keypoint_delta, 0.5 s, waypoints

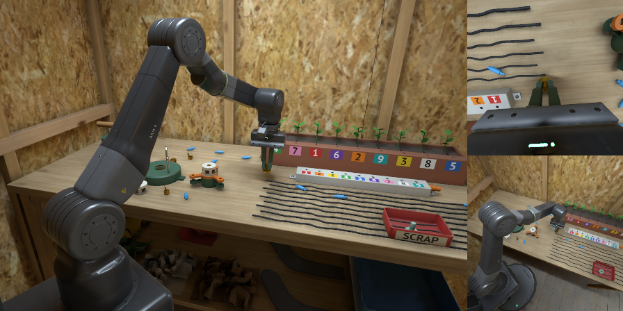R 116 417 933, 0 100 0, -97 0 26, 10. Base. Camera 1341, 0 38 93, 100 0 0

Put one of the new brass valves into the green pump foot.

R321399508491501503510500498 B500500500
